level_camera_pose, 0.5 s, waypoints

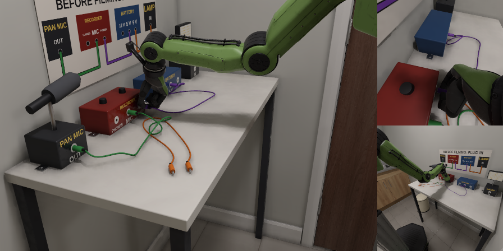R -153 395 1009, -49 86 -17, 48 43 77, 0, tips 12 40 104, 18 59 107, 6 46 62, -11 43 56. Base. Camera 419, -1 41 91, 100 2 0
R462599502451586483548543577000t500500500i500500500m500500500r500500500 B500500500

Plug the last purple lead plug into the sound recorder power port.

R460598503451585483546542578000t508519488i505479486r500501500 B500500501
